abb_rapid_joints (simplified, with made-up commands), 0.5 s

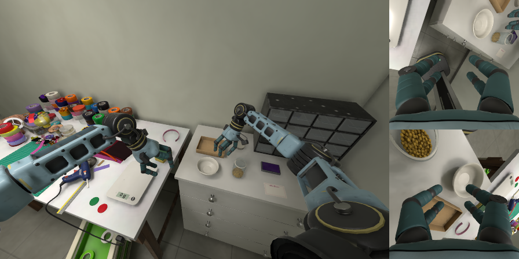R joints 43 55 -35 65 -94 92 88, 508 -405 103, 0 41 -91, 0 91 41, 41, tips 19 -28 131, 19 29 131, -19 29 131, -19 -29 131. L joints 86 6 -88 69 -78 73 -45, 491 -106 196, -10 -39 -92, -24 -88 40, 52, tips 19 34 131, 19 -34 131, -19 -34 131, -19 34 131. Torso joints 730. Camera 130 -44 642, 69 -37 -62, -48 -88 0
T_ROB_R: MoveAbsJ [43.3,55.5,-34.8,65.3,-94.0,92.4,87.8], v10, fine, tool0;
T_ROB_R: g_MoveTo 40.8;
T_ROB_R: Set_thumb [18.6,-28.5,130.6];
T_ROB_R: Set_index [18.6,28.6,130.9];
T_ROB_R: Set_middle [-18.6,28.6,130.9];
T_ROB_R: Set_ring [-18.6,-28.6,130.9];
T_ROB_L: MoveAbsJ [86.2,6.4,-88.0,69.0,-77.8,72.6,-45.2], v10, fine, tool0;
T_ROB_L: g_MoveTo 51.9;
T_ROB_L: Set_thumb [18.6,34.1,131.1];
T_ROB_L: Set_index [18.6,-34.0,131.2];
T_ROB_L: Set_middle [-18.6,-34.0,131.2];
T_ROB_L: Set_ring [-18.6,34.0,131.2];
Set_torso [729.6];

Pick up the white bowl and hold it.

T_ROB_R: MoveAbsJ [38.7,50.6,-37.4,63.2,-96.3,84.2,87.1], v150, fine, tool0;
T_ROB_R: g_MoveTo 24.6;
T_ROB_R: Set_thumb [18.6,-20.8,130.6];
T_ROB_R: Set_index [18.6,19.2,130.9];
T_ROB_R: Set_middle [-18.6,19.2,130.9];
T_ROB_R: Set_ring [-18.6,-19.2,130.9];
T_ROB_L: g_MoveTo 52.2;
T_ROB_L: Set_thumb [18.6,34.0,130.8];
T_ROB_L: Set_index [18.6,-34.2,130.7];
T_ROB_L: Set_middle [-18.6,-34.2,130.7];
T_ROB_L: Set_ring [-18.6,34.2,130.7];
